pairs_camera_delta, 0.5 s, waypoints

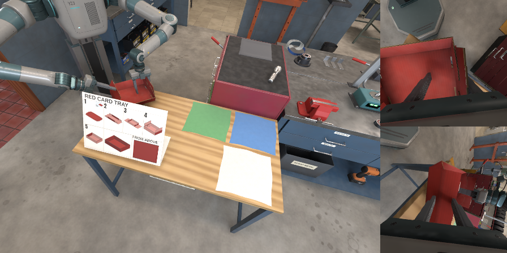R -494 -213 1109, 64 9 76, 57 -71 -40, 52. L -331 -259 1245, -7 62 78, 86 -36 36, 80. Base. Camera 1650, 8 -62 -78

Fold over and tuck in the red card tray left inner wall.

R: position x=+8 y=+7 z=+18 rotation rx=-7.5 ry=-10.7 rz=+7.3 grip=-3 | L: position x=+1 y=+2 z=+4 rotation rx=+0.6 ry=+0.6 rz=-0.5 grip=-1 | base forward=+0 left=+0 turn_left=+0.0
